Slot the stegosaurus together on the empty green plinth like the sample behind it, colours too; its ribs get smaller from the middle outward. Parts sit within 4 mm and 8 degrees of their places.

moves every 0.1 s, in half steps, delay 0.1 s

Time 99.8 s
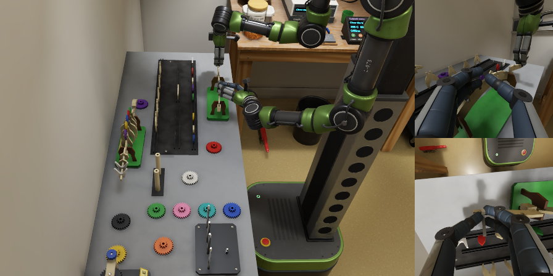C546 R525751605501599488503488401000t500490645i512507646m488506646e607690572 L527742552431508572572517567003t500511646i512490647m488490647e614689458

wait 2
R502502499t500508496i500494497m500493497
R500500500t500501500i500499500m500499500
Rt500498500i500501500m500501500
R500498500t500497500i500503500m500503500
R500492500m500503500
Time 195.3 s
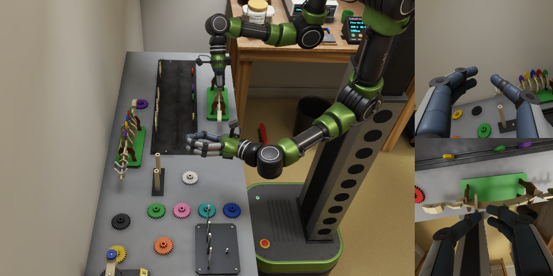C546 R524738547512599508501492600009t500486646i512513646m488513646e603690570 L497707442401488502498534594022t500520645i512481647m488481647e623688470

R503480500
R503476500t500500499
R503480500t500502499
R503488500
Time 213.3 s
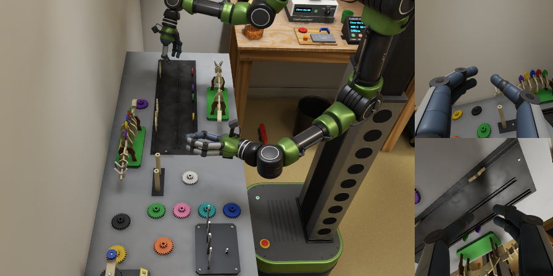C546 R472742597511599504568489573031t500475646i512524647m488524646e561678583 L497707442401488502498534594022t500520645i512481647m488481647e623688470

R453510526506608505500
R450512526506608508500
R454520525504598509500
R461528521505582507500
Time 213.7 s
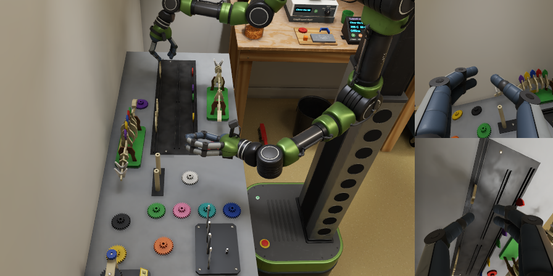C546 R464744601510599501596490528031t500475646i512524647m488524646e559677583 L497707442401488502498534594022t500520645i512481647m488481647e623688470

R475530513503556505500
R487520507504530502500
hold
hold
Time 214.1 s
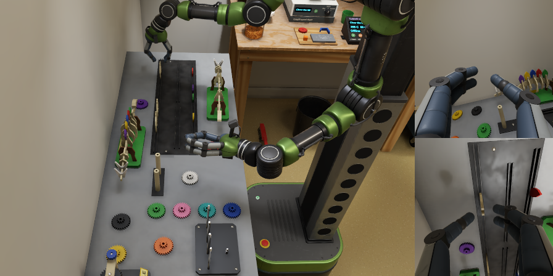C546 R461748603509600500600491503031t500475646i512524647m488524646e556676583 L497707442401488502498534594022t500520645i512481647m488481647e623688470

hold
hold
hold
R502508499500502500500t500504500i500496500m500496500
R502518499t500505500i500495500
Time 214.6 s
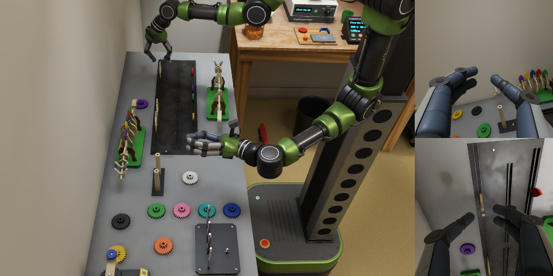C546 R461748603509600500600491503030t500476646i512523647m488523646e556676582 L497707442401488502498534594022t500520645i512481647m488481647e623688470

R502530499t500505500i500495500m500496500
R502534499t500505500i500495500m500496500
R503532498t500505500i500495500m500496500
R503524498t500505500i500495500m500496500
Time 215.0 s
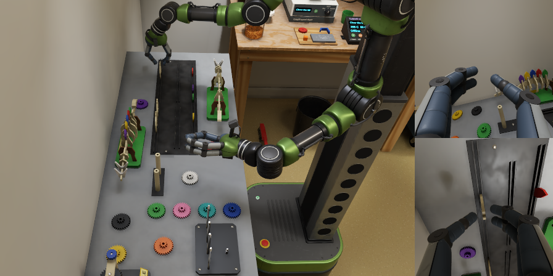C546 R461754603509600500600491502018t500482646i512517647m488518646e555675583 L497707442401488502498534594022t500520645i512481647m488481647e623688470

R504514499t500505500i500495500m500496500
R503506500t500505500i500495500m500496500
Rt500505500i500495500m500496500
Rt500505500i500495500m500496500
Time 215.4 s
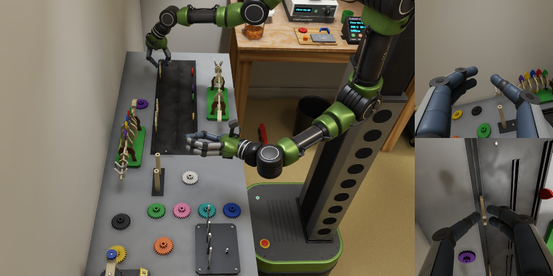C546 R461756603509600500600491502007t500488646i512511647m488514646e554674583 L497707442401488502498534594022t500520645i512481647m488481647e623688470

Rt500505500i500495500m500496500
Rt500505500i500495500m500495500
R502494499t500500499i500500499m500495500
R502490499t500502499i500497499m500499500
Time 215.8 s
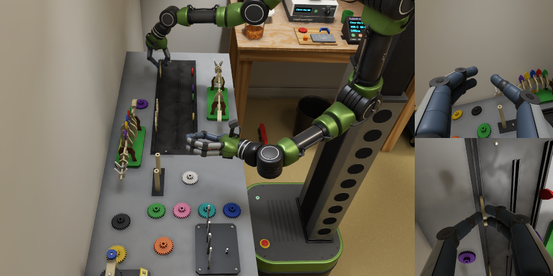C546 R461756603509600500600491502002t500490646i512509648m488510647e554674583 L497707442401488502498534594022t500520645i512481647m488481647e623688470

R502482499t500510495i500492496m500495497
R502476499t500518491i500486494m500490495
R504480499t500522488i500483492m500485493
Rm500485493
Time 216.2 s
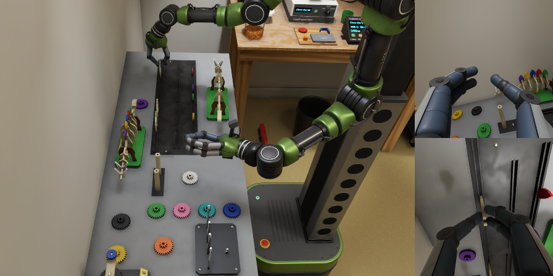C546 R461753603509600500600491502000t500492645i512508647m488510646e555675583 L497707442401488502498534594022t500520645i512481647m488481647e623688470

Ri500482492
Rt500519490
hold
hold
R510474493500494500500
